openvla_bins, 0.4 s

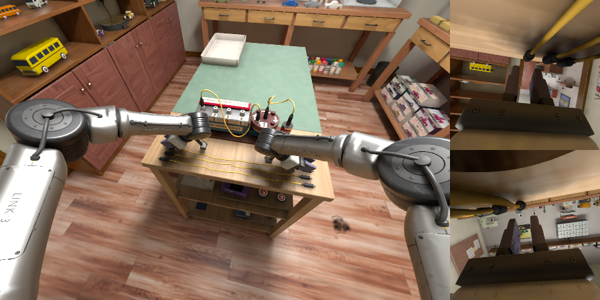R 289 50 571, 87 43 25, 21 -78 59, 21. L -218 -35 634, -77 24 59, -21 78 -59, 21. Camera 531, 0 -60 -80

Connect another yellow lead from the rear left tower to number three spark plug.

128 137 139 128 128 127 57 128 137 139 128 129 130 56
